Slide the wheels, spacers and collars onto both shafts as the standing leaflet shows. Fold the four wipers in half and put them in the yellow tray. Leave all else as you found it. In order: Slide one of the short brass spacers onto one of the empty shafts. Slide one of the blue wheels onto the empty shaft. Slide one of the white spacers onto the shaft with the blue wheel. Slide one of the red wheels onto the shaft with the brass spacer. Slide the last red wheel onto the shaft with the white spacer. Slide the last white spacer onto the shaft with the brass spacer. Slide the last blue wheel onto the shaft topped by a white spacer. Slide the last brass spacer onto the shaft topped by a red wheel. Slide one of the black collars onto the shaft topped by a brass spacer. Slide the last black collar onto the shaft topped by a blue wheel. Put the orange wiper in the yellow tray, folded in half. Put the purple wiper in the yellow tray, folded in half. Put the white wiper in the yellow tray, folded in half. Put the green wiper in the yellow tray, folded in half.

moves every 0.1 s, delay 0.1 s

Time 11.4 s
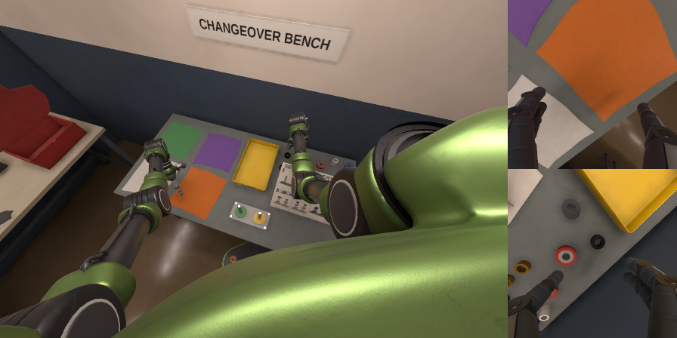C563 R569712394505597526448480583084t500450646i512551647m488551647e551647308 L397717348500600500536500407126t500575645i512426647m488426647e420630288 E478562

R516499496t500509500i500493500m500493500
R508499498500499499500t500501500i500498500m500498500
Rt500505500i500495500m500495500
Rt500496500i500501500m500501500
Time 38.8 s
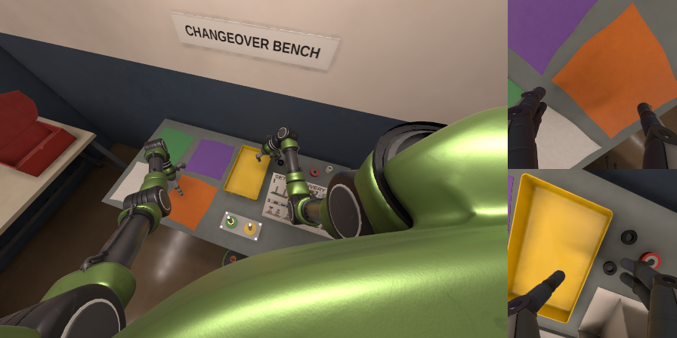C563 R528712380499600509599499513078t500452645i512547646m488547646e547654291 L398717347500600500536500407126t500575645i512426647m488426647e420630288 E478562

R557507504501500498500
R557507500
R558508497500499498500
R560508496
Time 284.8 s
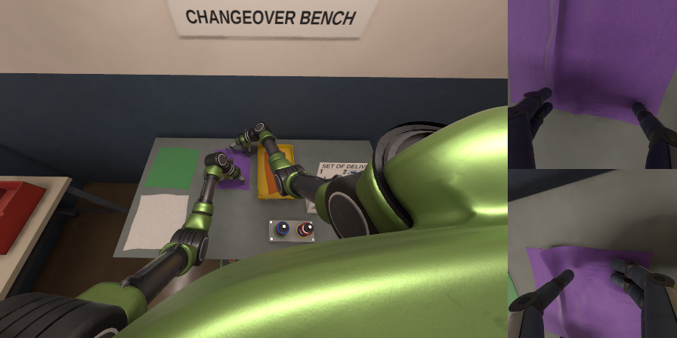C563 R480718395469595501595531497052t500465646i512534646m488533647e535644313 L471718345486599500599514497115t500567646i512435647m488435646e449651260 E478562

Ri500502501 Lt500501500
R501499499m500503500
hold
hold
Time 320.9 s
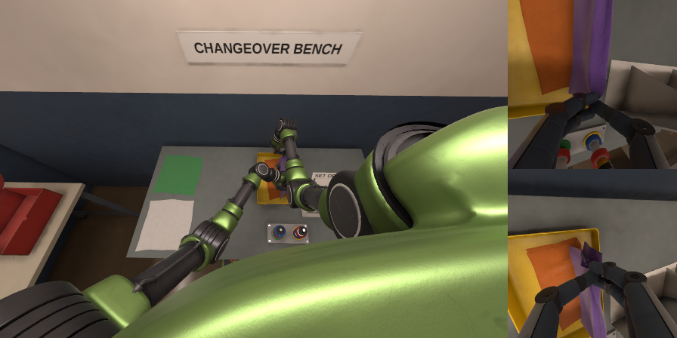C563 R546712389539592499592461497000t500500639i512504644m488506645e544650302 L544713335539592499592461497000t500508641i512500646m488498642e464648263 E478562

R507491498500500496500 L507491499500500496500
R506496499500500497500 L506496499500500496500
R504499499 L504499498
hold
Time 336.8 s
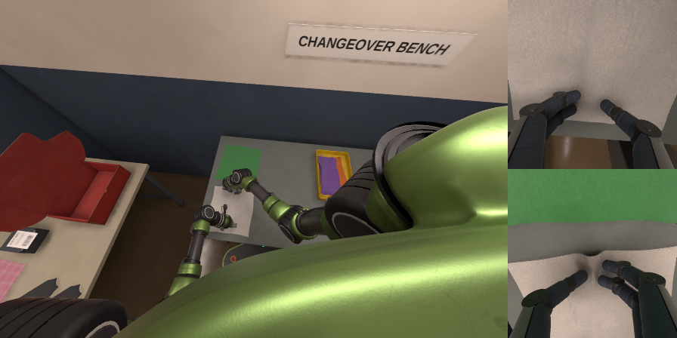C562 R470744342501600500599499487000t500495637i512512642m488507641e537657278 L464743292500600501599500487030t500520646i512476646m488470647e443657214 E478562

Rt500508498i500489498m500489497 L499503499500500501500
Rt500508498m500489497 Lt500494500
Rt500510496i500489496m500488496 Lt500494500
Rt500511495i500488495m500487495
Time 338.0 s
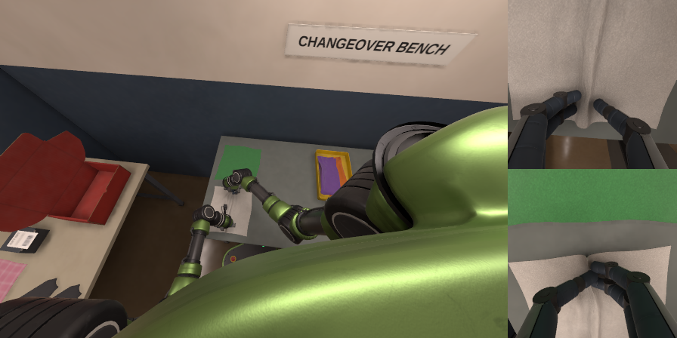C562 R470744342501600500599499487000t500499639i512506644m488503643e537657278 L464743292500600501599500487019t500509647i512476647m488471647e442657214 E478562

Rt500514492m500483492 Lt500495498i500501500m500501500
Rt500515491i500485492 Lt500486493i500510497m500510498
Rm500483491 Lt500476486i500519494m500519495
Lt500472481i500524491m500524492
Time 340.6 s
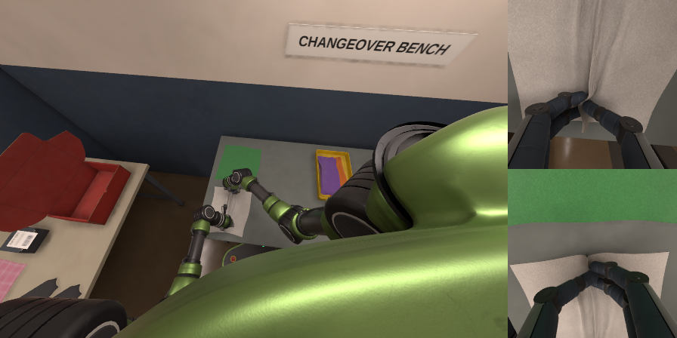C562 R470743342501600499599499487000t500499639i512506644m488503644e538657277 L463744292499600501599501487000t500495640i512483645m488482644e443657214 E478562

R500494499 L501493498m500516494
R500492499 L501491498
R500489499m500483491 L501490498
R500488499 L500489499
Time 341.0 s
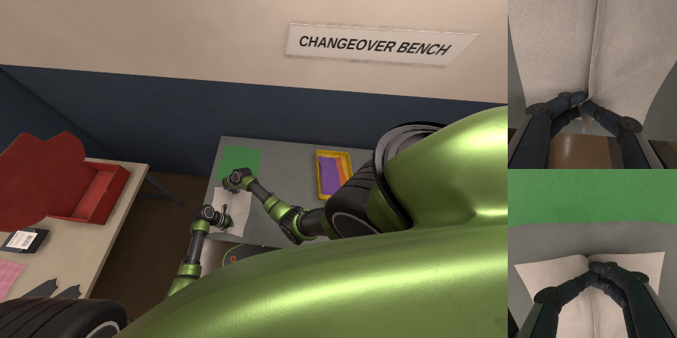C562 R470742342501600500599499487000t500499639i512505644m488503644e539657276 L464741292499600500599501487000t500495640i512483645m488482644e443657213 E478562

R501487499 L500487499
R501485500 L500485499
R501483500 L500483499
R500481500 L501482499
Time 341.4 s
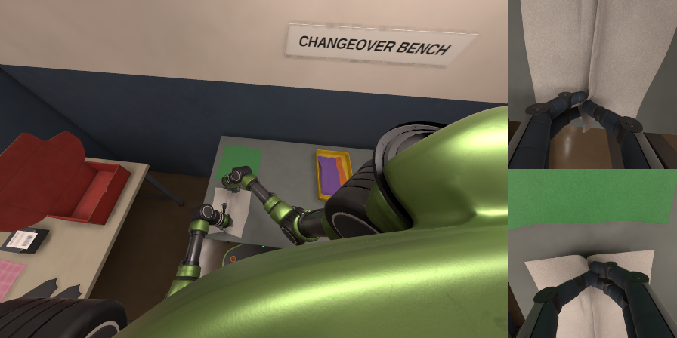C562 R471736342501600500599499487000t500499639i512505644m488502644e540657275 L463736292499600501599501487000t500495640i512483645m488482644e443656211 E478562

R500481499 L501481499
R500482499 L501482498
R501484499 L500484499
R501486500 L500487499
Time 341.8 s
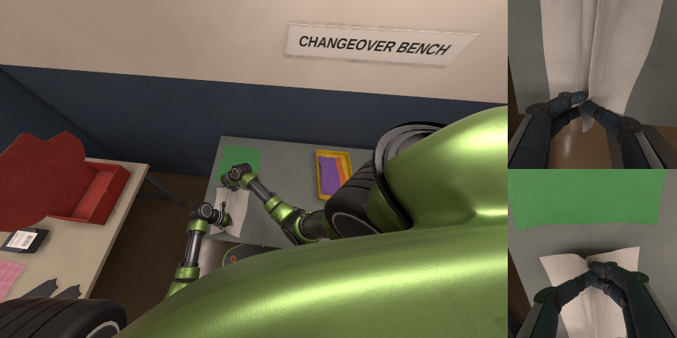C562 R470731342501600500599499487000t500499639i512505644m488502644e540657274 L464731292499600501599501487000t500495640i512483645m488482644e443656210 E478562

R501489500 L500490499
R500492500 L500492499
hold
hold
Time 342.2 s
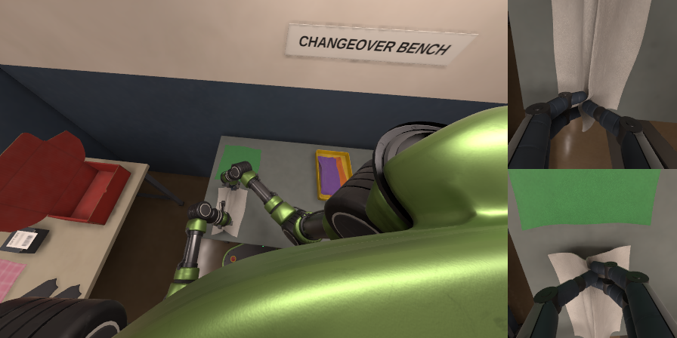C562 R470727342501600500599499487000t500499639i512505644m488502644e541657274 L463727292499600500599501487000t500495640i512483645m488482644e443656209 E478562

L501499499
hold
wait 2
R501493500 L500493499
R501485500500500501500 L500485499500500499500
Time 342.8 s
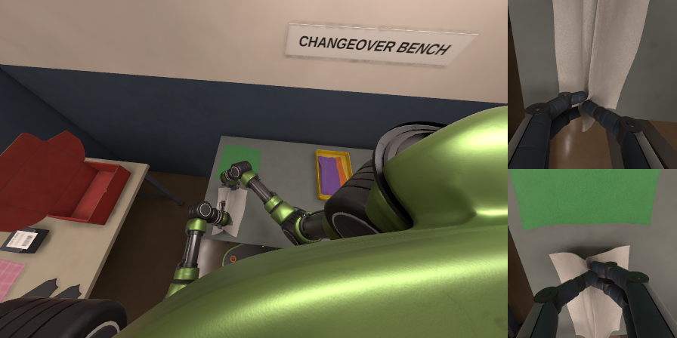C562 R470727342501600500599499487000t500499639i512505644m488502644e541657274 L464727292499600500599501487000t500495640i512483645m488482644e443656209 E478562

R502474501 L501474500
R503467503 L503467501
R505463507 L506463506
R508463512 L509464511
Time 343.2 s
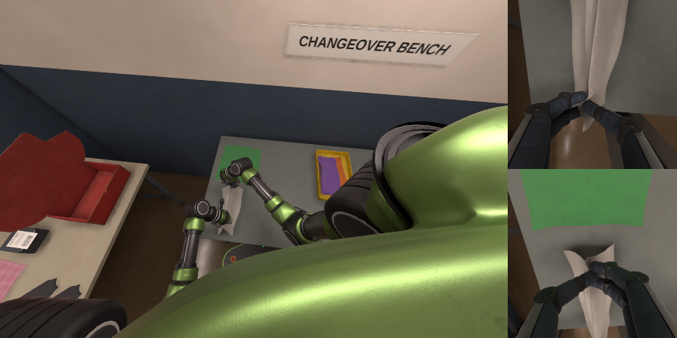C562 R471717343500600500599500487000t500499639i512505644m488502644e542657273 L464717293500600501599500487000t500495640i512483645m488482644e443656209 E478562

R511466518 L513467517500499500500
R515471523500499500500 L517471521
R517476527500498500500 L520476525500498500500
R519480530 L522481528
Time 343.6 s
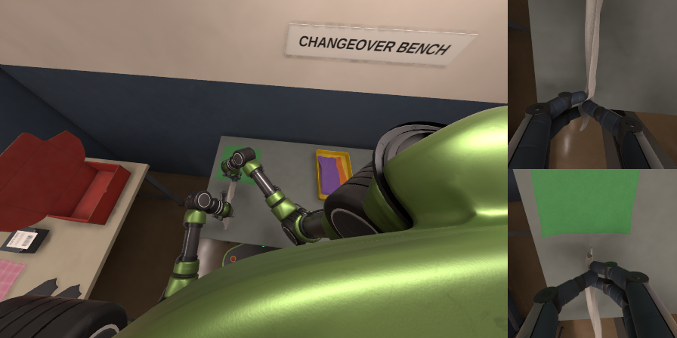C562 R475707350500600500599500488000t500499639i512505644m488502644e541657276 L469707300500600501599500488000t500495640i512483645m488482644e442657216 E478562

R519484531501498500500 L523486530500498500500
R520488532 L523489531
R520491533500498499500 L523491532500498500500
R520493534500498499500 L523492532500498499500
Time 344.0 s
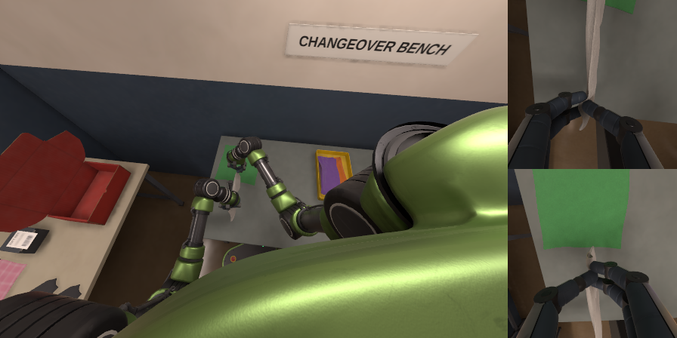C562 R482703361500600500599500490000t500499639i512505644m488502644e539656282 L477703310499600500599501490000t500495640i512483645m488482644e444658227 E478562

R520493534 L523493533500498499500
R519494534500498500500 L522494533500498499500
R519494534500498500500 L522495533500498500500
R519495534501498500500 L522496533501498500500
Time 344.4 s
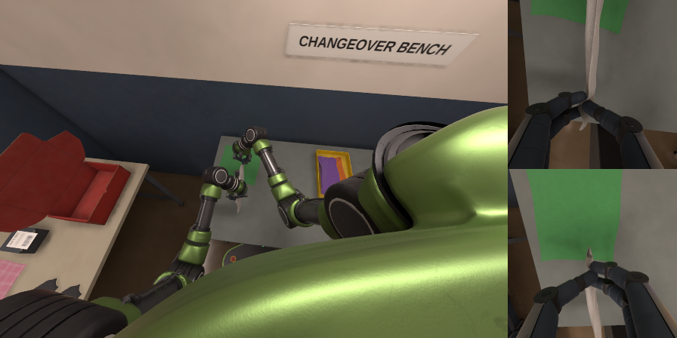C563 R489701372500600499600500492000t500499639i512505644m488502644e537654291 L485700321500600500600500492000t500495640i512483645m488482644e447657240 E478562

R519496534501498500500 L522497533501498500500
R518497534 L522497533501498500500
R516497531500498500500 L520498530
R514498526 L516499526500498500500
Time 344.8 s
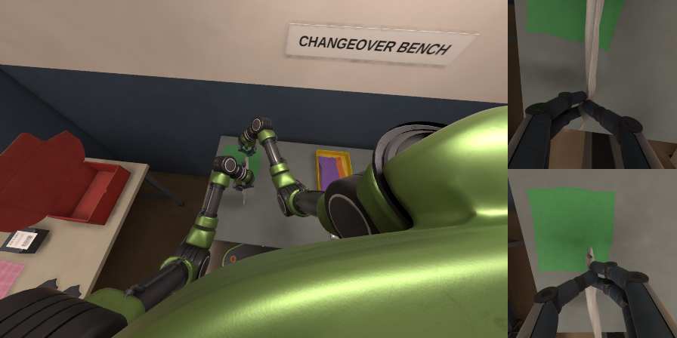C563 R495700384500600500600500494000t500499639i512505644m488502644e537651300 L492699333499600500600501494000t500495640i512483645m488482644e451654251 E478562

R511498520 L512499519
R507498514 L509499513
R504499507 L505499507
hold
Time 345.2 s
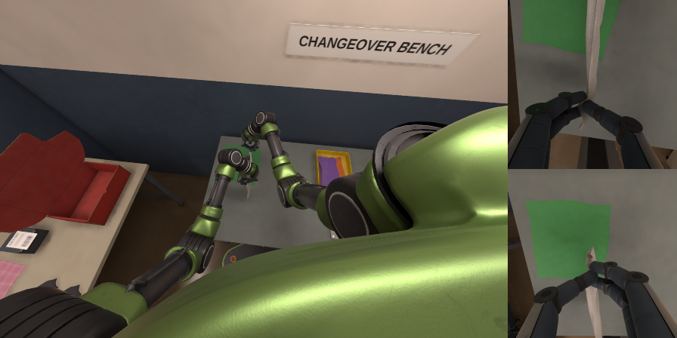C563 R498700389500600500600500495000t500499639i512505644m488502644e537649304 L496699338499600500600501495000t500495640i512483645m488482644e453652257 E478562

R500499500
hold
hold
B500499500
B498494499
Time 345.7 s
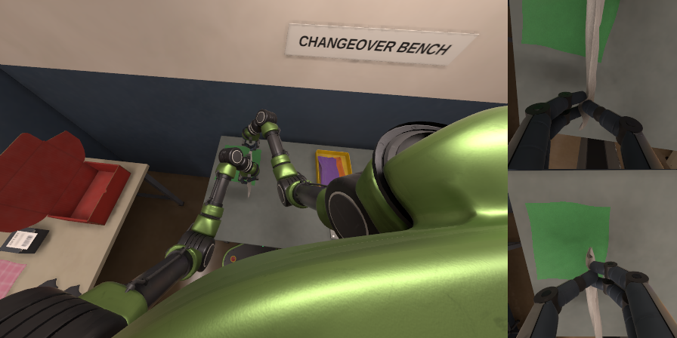C563 R498700390500600500600500495000t500499639i512505644m488502644e537648305 L496699339500600500600500495000t500495640i512483645m488482644e453652257 E478562

B496485497
B494474496
B491465494
R506500500 B489456493
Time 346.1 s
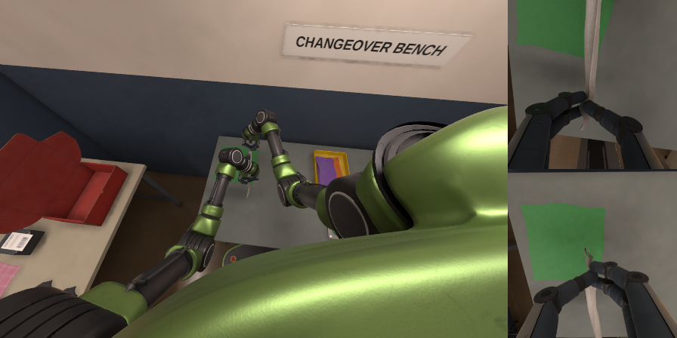C562 R500699390500600500600500495000t500499639i512505644m488502644e542649305 L498699339500600500600500495000t500495640i512483645m488482644e458652258 E478562

B487449491
B486444490
B484441489
B484439489
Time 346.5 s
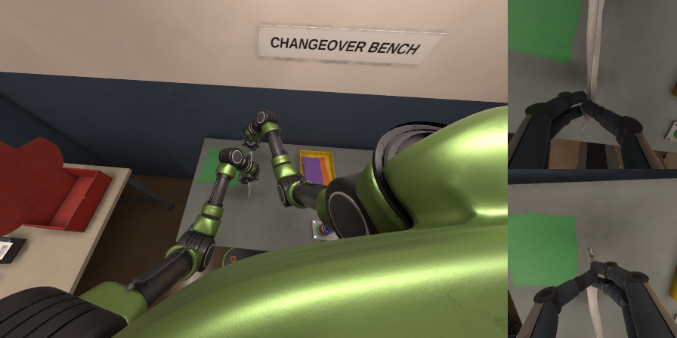C563 R499700389500600500600500495000t500499639i512505644m488502644e540649305 L496699339500600500600500495000t500495640i512483645m488482644e456652257 E478562

B483438490
B484438490
B485441490
B486446490
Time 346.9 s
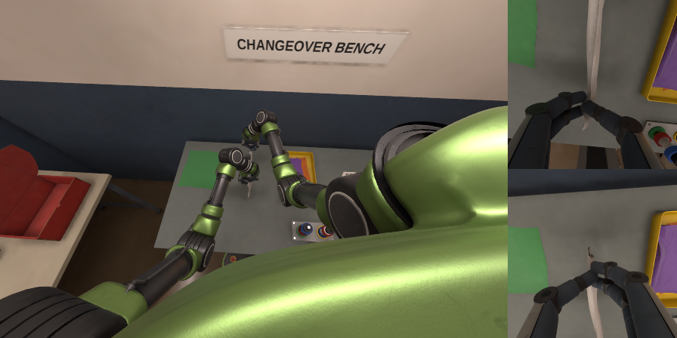C563 R498700390500600500600500495000t500499639i512505644m488502644e540649305 L496699339499600500600501495000t500495640i512483645m488482644e456652258 E478562

B487452491
B489459493
B492467495
B494477496
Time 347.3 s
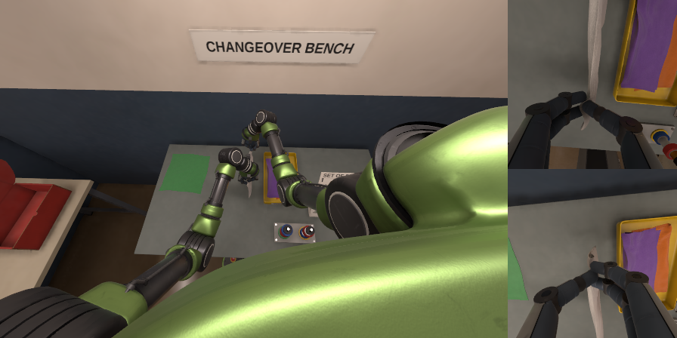C563 R497700389499600500600501495000t500499639i512505644m488502644e537648305 L495699338499600500600501495000t500495640i512483645m488482644e453652257 E478562

B497487497
hold
hold
hold
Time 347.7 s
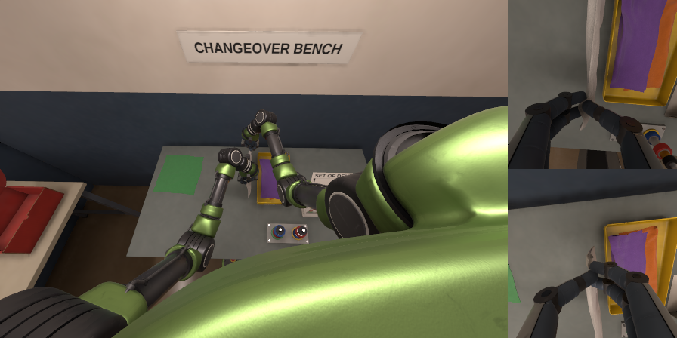C563 R497700390499600500600500495000t500499639i512505644m488502644e535648305 L495699339499600500600501495000t500495640i512483645m488482644e451652257 E478562

hold
hold
hold
hold
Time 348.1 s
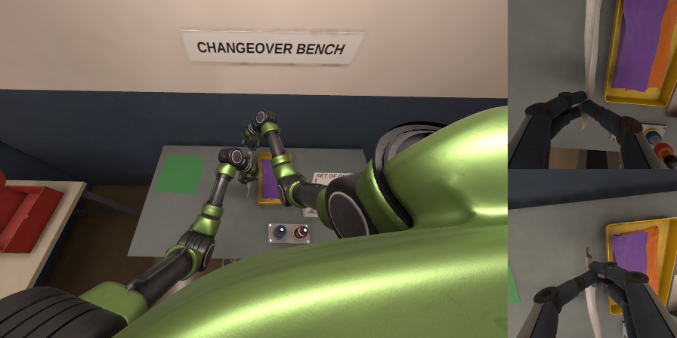C563 R499700390500600500600500495000t500499639i512505644m488502644e537649305 L496699339500600500600500495000t500495640i512483645m488482644e454652257 E478562

hold
hold
hold
hold
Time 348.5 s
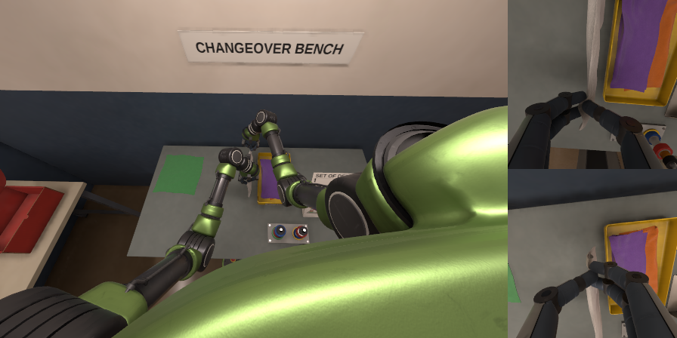C563 R498700390500600500600500495000t500499639i512505644m488502644e537648305 L496699339500600500600500495000t500495640i512483645m488482644e453652257 E478562

hold
hold
hold
hold
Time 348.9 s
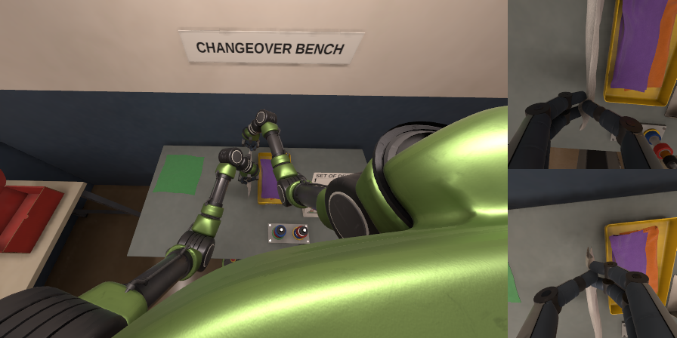C563 R498700390500600500600500495000t500499639i512505644m488502644e537649305 L496699339500600500600500495000t500495640i512483645m488482644e453652257 E478562

hold
hold
hold
hold
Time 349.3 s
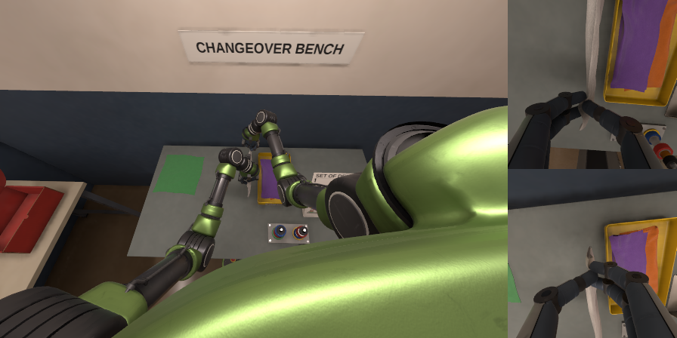C563 R498700390500600500600500495000t500499639i512505644m488502644e537649305 L496699339500600500600500495000t500495640i512483645m488482644e453652257 E478562

hold
hold
hold
hold
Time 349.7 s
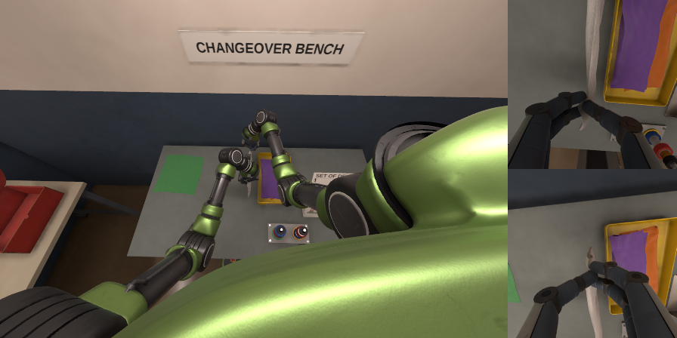C563 R498700390500600500600500495000t500499639i512505644m488502644e537649305 L496699339500600500600500495000t500495640i512483645m488482644e453652257 E478562

hold
hold
R503499499 L503500498
R507499499 L507500498
